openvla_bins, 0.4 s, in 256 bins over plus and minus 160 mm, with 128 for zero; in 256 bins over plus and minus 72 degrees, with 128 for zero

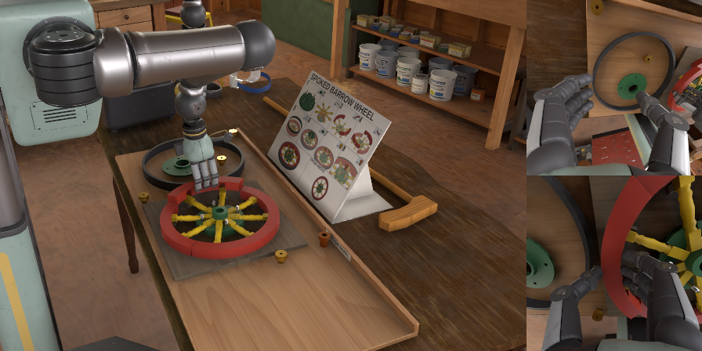R -163 15 1496, 7 82 57, 40 51 -76, 22, tips 0 -25 145, 23 19 146, 0 15 146, -23 19 146. L -203 -258 1728, 3 96 27, 44 23 -87, 64, tips 0 42 145, 23 -39 147, 0 -39 147, -23 -39 147. Base. Camera 1587, 0 -87 -49

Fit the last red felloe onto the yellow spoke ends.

128 129 128 128 128 128 15 128 128 128 128 128 128 128 128 128 128 128 128 128 128 128 128 128 128 130 128 128 128 128 128 128 128 128 128 128 128 128 128 128 128
